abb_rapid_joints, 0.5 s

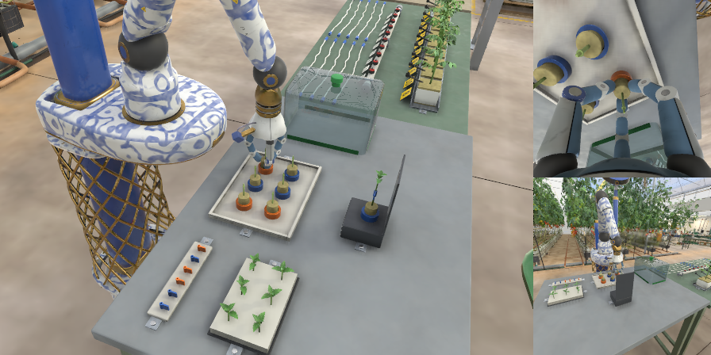R joints 21 28 29 136 -25 23 -97, 364 44 45, -4 6 -100, -57 82 7, 22, tips 0 -20 146, 17 9 147, -16 9 146. Torso joints 589. Base. Camera 726 -745 719, -32 69 -65, 90 43 3
MoveAbsJ [21.1,27.9,29.0,136.1,-24.6,23.0,-96.8], vmax, fine, tool0;
g_MoveTo 22.0;
Set_thumb [0.0,-19.7,146.2];
Set_index [16.7,8.9,146.7];
Set_middle [-16.0,8.9,146.4];
Set_torso [589.4];
Set_base [0.0,0.0,0.0];

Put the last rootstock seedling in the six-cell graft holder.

MoveAbsJ [20.3,28.5,28.1,136.0,-25.4,22.3,-96.2], vmax, fine, tool0;
g_MoveTo 6.9;
Set_thumb [0.0,-16.9,145.0];
Set_index [13.3,6.5,145.3];
Set_middle [-12.9,6.9,145.2];
Set_base [0.1,0.1,0.0];
